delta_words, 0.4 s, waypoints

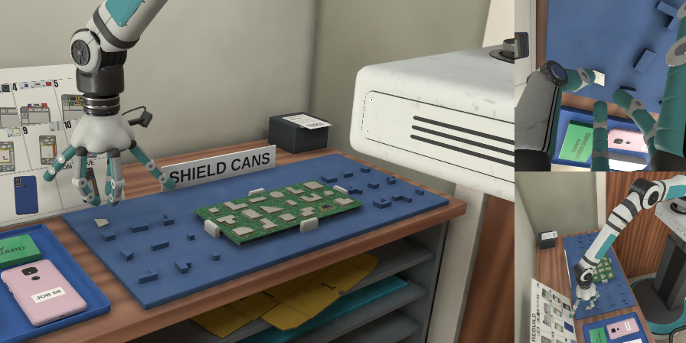R -247 405 915, 0 100 0, 0 0 -100, 30, tips 0 -23 146, 108 -35 134, 14 19 146, -14 19 146, -113 -36 129. Base. Camera 474, 2 36 93, 100 -5 0

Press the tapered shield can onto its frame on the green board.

R left 11 down 39 near 4 ccw 8 open 1t500500500i504500496m500501500r500500500l501500501 B500500500
